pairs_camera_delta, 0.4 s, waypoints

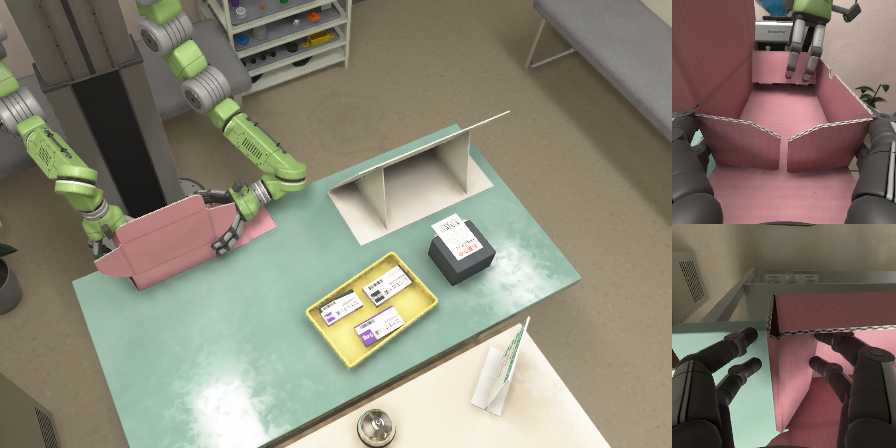R -523 63 1564, 14 61 78, 86 -46 21, 55, tips 19 -34 147, 18 38 146, -18 35 147, -18 -33 147. L -334 2 1604, -86 50 -9, -48 -75 45, 126, tips 18 80 142, 18 -80 141, -18 -81 141, -18 80 141. Base. Camera 2266, 3 -53 -85

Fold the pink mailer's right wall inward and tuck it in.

R: position x=+2 y=+1 z=+8 rotation rx=-1.4 ry=-2.1 rz=+2.2 grip=-4 thumb thumb_x=+0 thumb_y=+5 thumb_z=+0 index index_x=+0 index_y=+0 index_z=+1 middle middle_x=+0 middle_y=-4 middle_z=+0 ring ring_x=+0 ring_y=+6 ring_z=+0 | L: position x=+0 y=+0 z=+0 rotation rx=+0.2 ry=+0.1 rz=+0.1 thumb thumb_x=+0 thumb_y=-19 thumb_z=+6 index index_x=+0 index_y=+22 index_z=+8 middle middle_x=+0 middle_y=+34 middle_z=+9 ring ring_x=+0 ring_y=-25 ring_z=+8 | base forward=+0 left=+0 turn_left=+0.0
